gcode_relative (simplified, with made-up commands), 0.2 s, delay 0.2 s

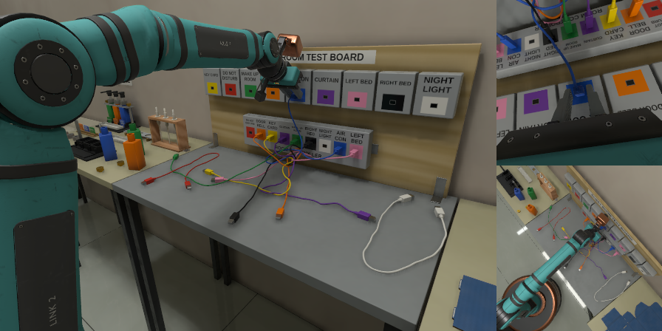R 840 360 268, 74 26 -62, -34 94 0, 27. Camera 208 -393 446, 47 79 -39, 85 -53 -5

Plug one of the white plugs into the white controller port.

G91 G1 X-33.3 Y-15.7 Z5.9 A0.0 B0.0 C-1.8 S26.8
